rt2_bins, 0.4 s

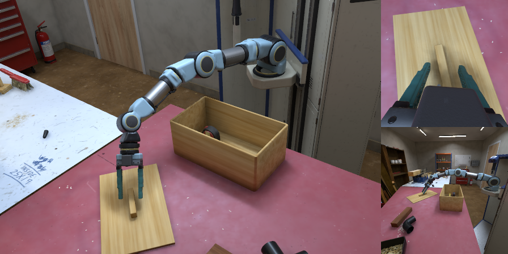R 753 -755 49, 62 -8 -78, -15 -99 -1, 56. Camera 1618 -561 896, -82 3 -57, 9 99 -8

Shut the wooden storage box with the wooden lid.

0 130 128 113 128 128 128 75
